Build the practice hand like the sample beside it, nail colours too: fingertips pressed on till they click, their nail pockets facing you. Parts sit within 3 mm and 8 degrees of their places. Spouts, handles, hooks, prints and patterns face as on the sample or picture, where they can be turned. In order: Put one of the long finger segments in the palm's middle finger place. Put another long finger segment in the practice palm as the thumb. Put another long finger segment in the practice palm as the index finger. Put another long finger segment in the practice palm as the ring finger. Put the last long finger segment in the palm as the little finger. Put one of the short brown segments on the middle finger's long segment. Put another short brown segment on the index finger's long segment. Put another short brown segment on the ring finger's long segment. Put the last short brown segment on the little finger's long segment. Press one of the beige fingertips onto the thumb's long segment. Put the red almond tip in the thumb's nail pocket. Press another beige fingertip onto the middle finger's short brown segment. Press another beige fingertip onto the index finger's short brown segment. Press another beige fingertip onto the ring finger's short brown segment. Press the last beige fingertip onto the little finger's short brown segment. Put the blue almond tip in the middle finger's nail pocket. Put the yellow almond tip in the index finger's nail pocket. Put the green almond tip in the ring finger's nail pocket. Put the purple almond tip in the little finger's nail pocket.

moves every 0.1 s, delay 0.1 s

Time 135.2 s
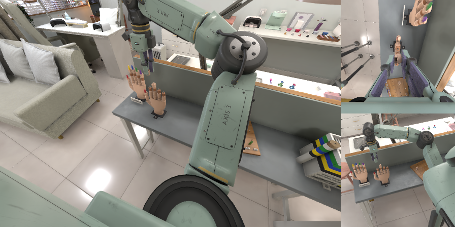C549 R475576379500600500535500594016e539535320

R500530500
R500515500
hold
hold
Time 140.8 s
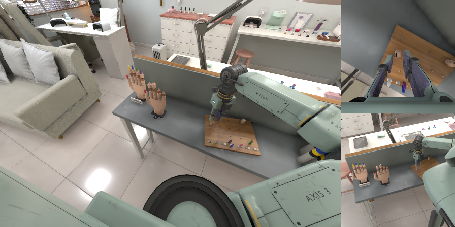C549 R559624351500600500597500525025e594559268

R500501500
R500505500
R500510500
R499515500
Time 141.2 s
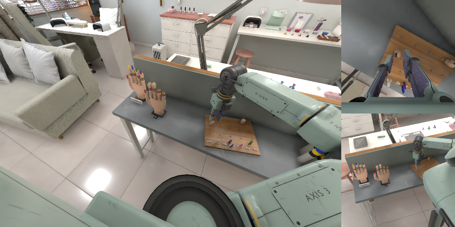C549 R559625351500600500597500526025e594560268

R499518500
R500515500
R500509500500500500482
R500504500
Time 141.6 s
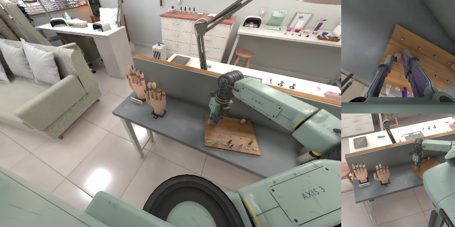C549 R558631351500600500597500526025e594563268

R500502500
hold
hold
hold
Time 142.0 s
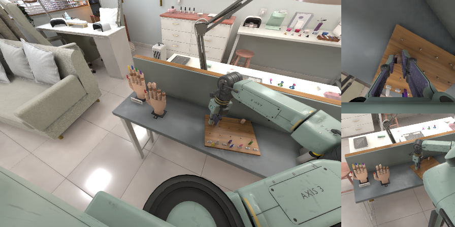C549 R558632351500600500597500526017e594563269

hold
hold
hold
R501501500
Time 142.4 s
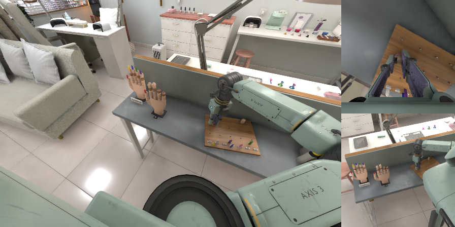C549 R558632351500600500597500526016e594563269

hold
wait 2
R498487500
R493472502
R477461507500496500500
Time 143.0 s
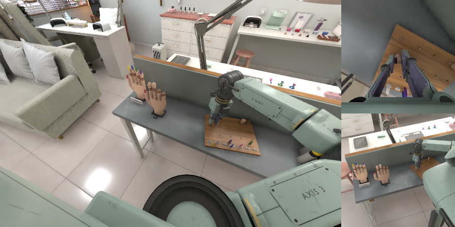C549 R558629351500600500597500526016e594562268

R461459513500491500500
R449461516500485500500
R446466517500482500500
R443467518500478500500
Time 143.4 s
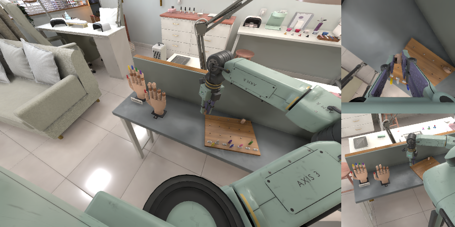C549 R542612356500600500592500540016e589554277

R443467518500477500500
R443467518500476501500
R445468517500477501500
R444468517500478500500
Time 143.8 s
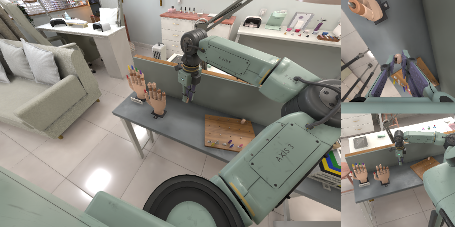C549 R518599364500600500574500568016e579548294

R444468517500480500500
R445471517500484500500
R450478516501489501500
R463492512
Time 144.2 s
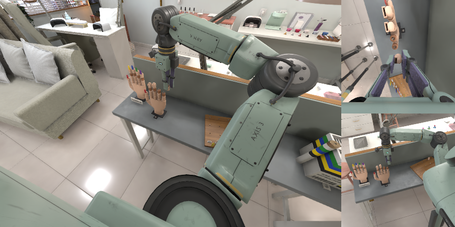C549 R495586371500600499554500584016e562543310

R478504507
R491507503500500500500
hold
hold
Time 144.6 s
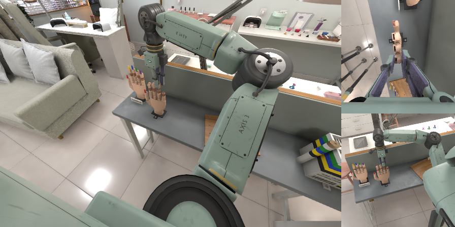C549 R486586373500600500551500586016e554542316

hold
R500503500500497500500
R500506500500493500500
R500508500
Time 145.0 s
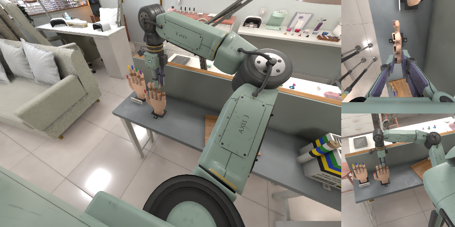C549 R486587373500600500548500588016e554542316

R500508500
R500509500
R500511500
R501513500
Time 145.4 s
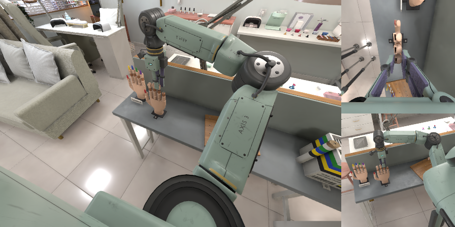C549 R486589374500600500545500589016e555544317

R500514501
R500516501
R500514501
hold
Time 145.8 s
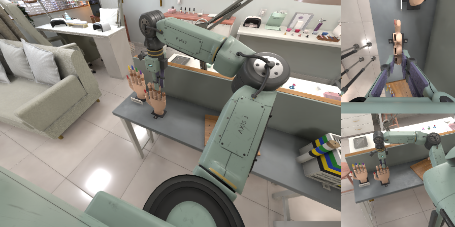C549 R486590374500600500545500589016e555545317

hold
R501508500
R501503500500500500510
R500502500500500500509
hold
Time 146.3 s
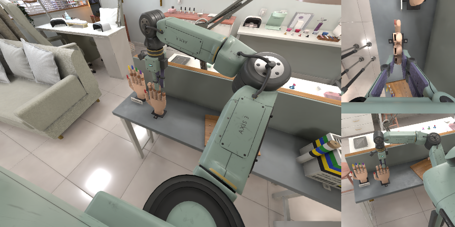C549 R486590373500600500545500589021e555544316

R500500500
hold
hold
hold
R500487500
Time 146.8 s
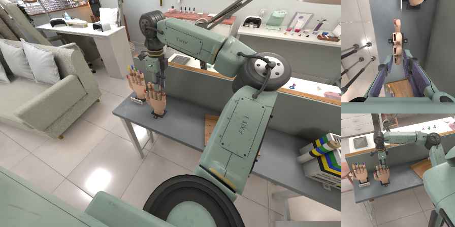C549 R486591373500600500545500589025e555544316

R502476500500502500503
R512475498500512500500
R526484495500525500500
R542498492500535500500
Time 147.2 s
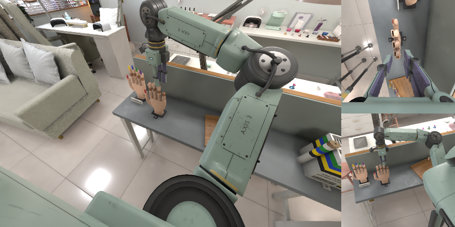C549 R492582373500600500560500580028e557540312

R552511490500540500500
R557519489499544500500e537510471
R557521489499547500500e536517472
R556522489499551500500e532511468
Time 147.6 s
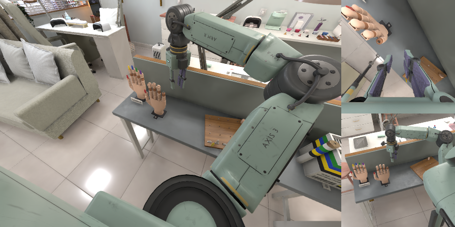C549 R511587369500600500592500538028e568540303

R558522489500554500500e527502464
R558521489500555500500e526507465
R557521489500556500500e524514469
R557522490499556500500e520511469
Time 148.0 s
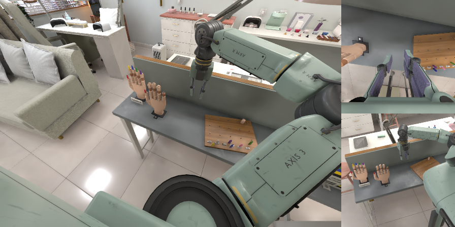C549 R535596364499600500593501463028e580544289

R557521489499555499500e515503469
R556520489500554499500
R557521489500554499500
R558522489500552500500
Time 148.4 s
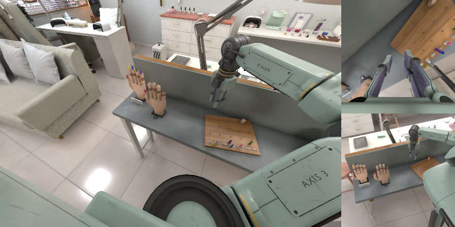C549 R559605360500600500538500408028e588547276

R558522489500549500500
R556521489500544499500
R556521490500540499500
R552522490500532500500
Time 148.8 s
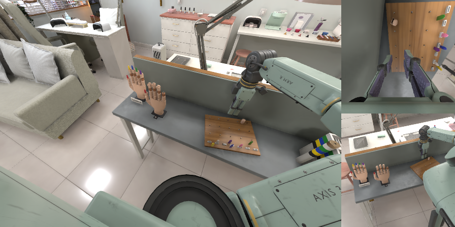C549 R583614355500600500472500404028e591548266

R547522491500524500500
R532519494500513499500
R519516497
R507510499
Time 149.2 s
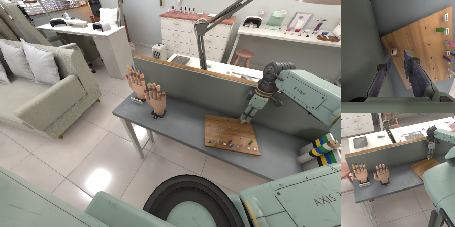C549 R600623352500600500445500417028e593553263

hold
R500499500
hold
hold
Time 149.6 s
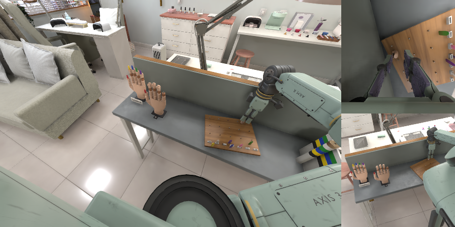C549 R601624352500600500445500416028e593553262

hold
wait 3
R501500504504500499500
R502500507506500497500
R502504505505500497500
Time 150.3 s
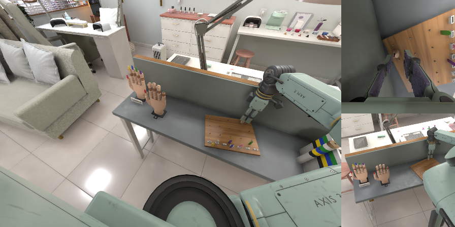C549 R601624353501600503445503416028e593553262

R501510502
R501516500
R500517500
R500514500
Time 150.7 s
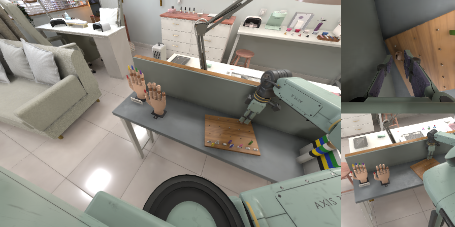C549 R601629354503600506445507417028e594554261

R500508500500500500479
R500504500
R500502500
hold
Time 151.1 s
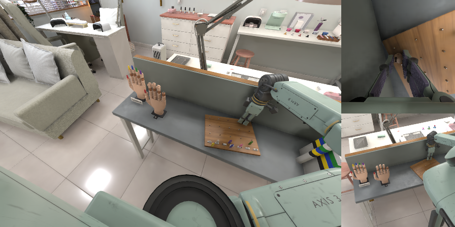C549 R601632354503600506445507417018e594556261

hold
hold
hold
R500501500
